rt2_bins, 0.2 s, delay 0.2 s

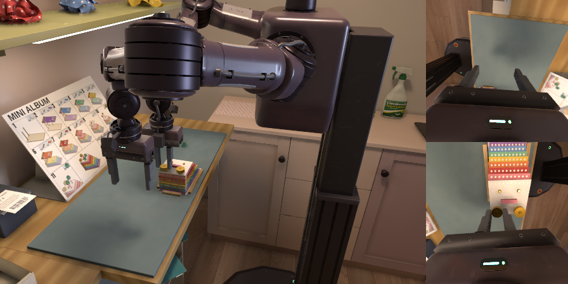R 396 79 108, 0 0 -100, -100 -4 0, 25. L 402 270 167, 0 0 -100, 100 -2 0, 80. Base. Camera 68 868 615, 20 -87 -46, -97 -23 2

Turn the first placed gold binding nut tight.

0 129 128 128 127 128 141 211 128 128 128 128 128 128 70 128 128 128
